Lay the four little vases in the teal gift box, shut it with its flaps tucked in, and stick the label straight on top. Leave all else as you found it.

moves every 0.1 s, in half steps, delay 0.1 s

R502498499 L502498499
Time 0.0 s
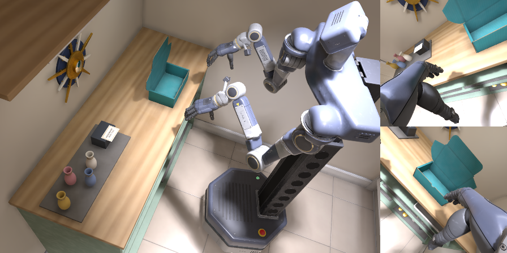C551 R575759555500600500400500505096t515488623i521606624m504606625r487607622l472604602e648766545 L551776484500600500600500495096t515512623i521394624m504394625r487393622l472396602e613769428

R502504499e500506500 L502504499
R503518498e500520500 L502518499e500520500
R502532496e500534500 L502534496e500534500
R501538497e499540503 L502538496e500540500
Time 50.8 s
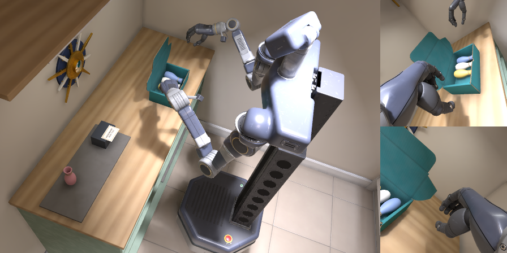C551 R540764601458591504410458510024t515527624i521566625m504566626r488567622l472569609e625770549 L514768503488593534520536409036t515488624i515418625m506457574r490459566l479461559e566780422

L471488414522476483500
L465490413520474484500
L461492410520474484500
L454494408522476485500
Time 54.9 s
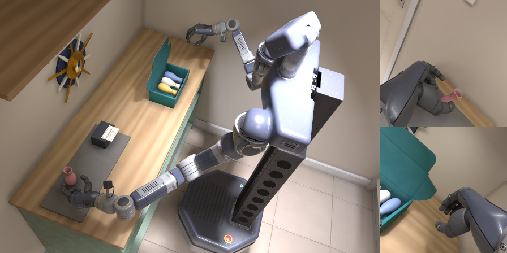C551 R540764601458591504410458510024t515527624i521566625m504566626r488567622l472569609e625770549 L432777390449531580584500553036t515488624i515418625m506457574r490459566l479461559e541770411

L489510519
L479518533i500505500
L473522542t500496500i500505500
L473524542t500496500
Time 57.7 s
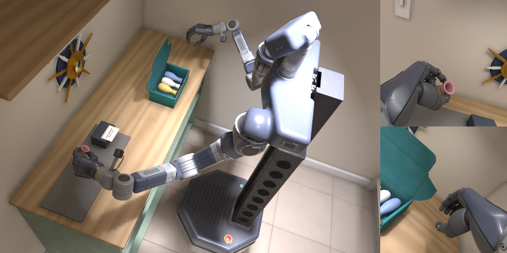C551 R540764601458591504410458510024t515527624i521566625m504566626r488567622l472569609e625770549 L441755412472551581595529514005t514468623i522439625m506456565r490458558l478459552e539769412

L572506574477528513500t507474490m500499499r500499499
L572506574477528513500
L572506574477528513500
L572506574477526513500
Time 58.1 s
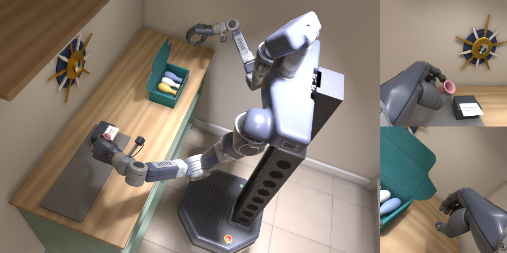C551 R540764601458591504410458510024t515527624i521566625m504566626r488567622l472569609e625770549 L457757429482563575592539489006t517468624i522439625m506456563r490458556l478459551e549775415

L571506573478526515500
L572506574479528512500t506474489i499526488
L572506574479528512500
L572506574477526513500i501525489
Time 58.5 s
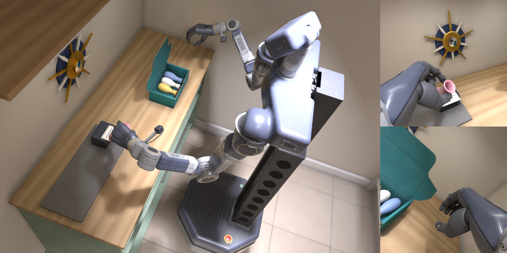C551 R540764601458591504410458510024t515527624i521566625m504566626r488567622l472569609e625770549 L474759446490574566583543464006t518468624i520439625m506455563r490458556l478459551e559779416

L572506574477526513500t501474490i504522491
L572506574477526513500
L569506574477526513500t497476491i504523491
L564506573477526513500
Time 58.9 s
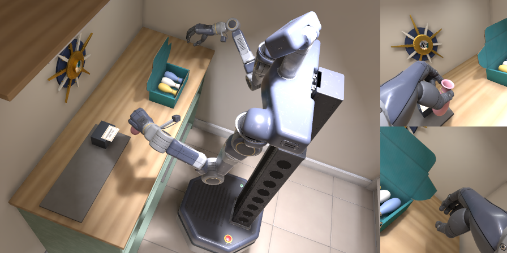C551 R540764601458591504410458510024t515527624i521566625m504566626r488567622l472569609e625770549 L490761463494584553569542441004t523467623i515439625m506455563r490458556l478459551e566781416

L560508571477526513500
L553508571477526513500t497477491i505524490
L547508570479526512500
L540508567479526512500
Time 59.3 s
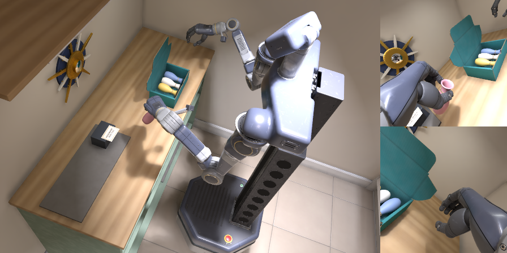C551 R540764601458591504410458510024t515527624i521566625m504566626r488567622l472569609e625770549 L503764479494592538551536422004t522466623i515438625m506455563r490458556l478459551e567781417

L535510566477526513500
L530510566478528515500t496477491i505525489
L528512566478526515500
L524512564477526513500
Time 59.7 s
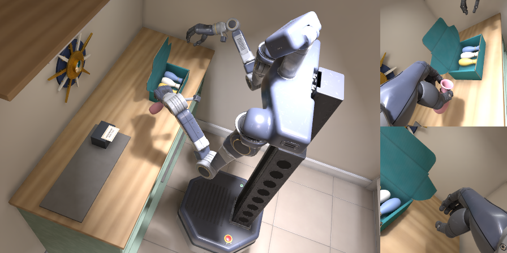C551 R540764601458591504410458510024t515527624i521566625m504566626r488567622l472569609e625770549 L510766494491597523530525408004t521466623i515438625m506455563r490458556l478459551e561778423

L521512563477526513500e473478545
L518512563478526515500
L517512561477526513500
L516512559477526513500t497477491
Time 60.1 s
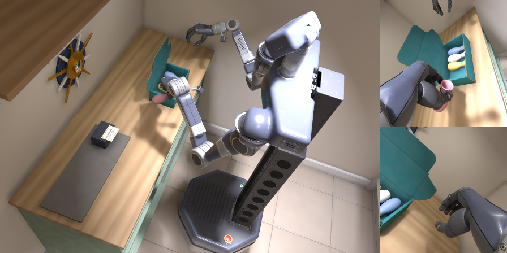C551 R540764601458591504410458510024t515527624i521566625m504566626r488567622l472569609e625770549 L515770508484598508509509401005t519467624i515438625m506455563r490458556l478459551e555774432

L517512561480526513500
L517512561480526513500
L517512561478526515500
L517512561477524513500
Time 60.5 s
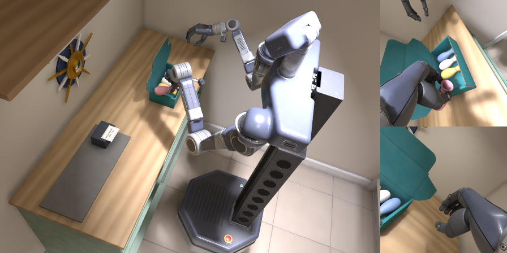C551 R540764601458591504410458510024t515527624i521566625m504566626r488567622l472569609e625770549 L518773521475597495488492401005t518467624i515438625m506455563r490458556l478459551e549766442

L515512558479524512500
L512510543485520510500
L508506526493512507500
L505502511498506504500
